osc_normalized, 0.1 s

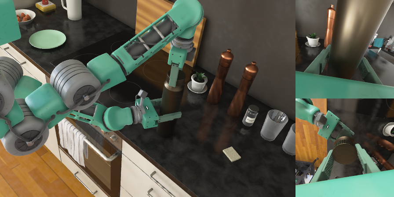R 565 -333 272, -1 0 -100, 92 39 0, 60. L 582 -343 131, 89 -46 -1, -46 -89 1, 70. Base. Camera -121 -775 906, 58 46 -67, 68 -73 8

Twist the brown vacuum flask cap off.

[-0.002, 0.000, 0.002, -0.001, -0.005, 0.316, 0.01, 0.000, 0.000, 0.000, 0.000, 0.000, 0.000, -0.17, 0.000, 0.000, 0.000]
